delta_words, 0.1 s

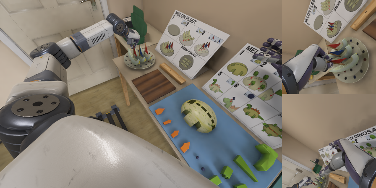R 409 209 323, -65 4 76, 76 -3 65, 96, tips 15 -12 123, 21 106 124, 4 106 125, -13 107 122, -28 104 102. L -50 423 681, -11 95 30, -84 7 -54, 0, tips 15 -38 125, 16 -53 126, 6 -44 72, -10 -40 64, -21 -39 58. Base. Camera 558, 0 83 56, 100 0 0

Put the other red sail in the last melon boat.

R right 0 L down 2 open 1t500497500i500503499m500501501r500500500l500500500 B500500500
